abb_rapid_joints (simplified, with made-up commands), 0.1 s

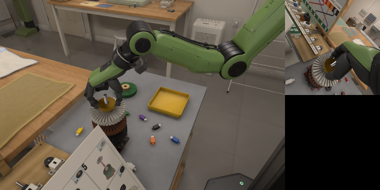R joints 26 5 89 -77 7, 626 -203 208, 2 0 -100, 99 -14 2, 47, tips 15 12 124, 24 74 125, 6 74 125, -10 40 62. Torso joints 852. Camera 604 251 594, -15 -76 -63, -98 21 -1
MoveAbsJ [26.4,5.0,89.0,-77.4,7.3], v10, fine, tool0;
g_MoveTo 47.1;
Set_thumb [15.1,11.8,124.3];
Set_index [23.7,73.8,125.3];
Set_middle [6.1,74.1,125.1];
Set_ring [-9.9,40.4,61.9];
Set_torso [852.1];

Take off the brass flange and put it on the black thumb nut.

MoveAbsJ [26.9,5.1,90.2,-78.9,7.3], v60, fine, tool0;
g_MoveTo 32.7;
Set_thumb [15.2,24.0,123.5];
Set_index [22.8,66.5,123.8];
Set_middle [6.1,66.7,123.4];
Set_ring [-9.9,40.4,58.9];
